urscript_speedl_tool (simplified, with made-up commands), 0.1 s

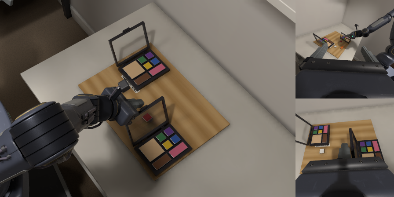R -1 981 571, 61 64 47, 61 -1 -79, 0. L -344 790 829, 82 26 -51, -44 -27 -85, 110. Base. Camera 1110, 2 86 51, 100 -3 0

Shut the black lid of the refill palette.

right: speedl(in_tool([0.028, 0.101, -0.031, 0.00, 0.00, 0.00]), a=5)
right: rq_move(255)
left: speedl(in_tool([0.000, 0.000, 0.000, 0.00, 0.00, 0.00]), a=5)
left: rq_move(0)
set_base([0.000, 0.000, 0.00])
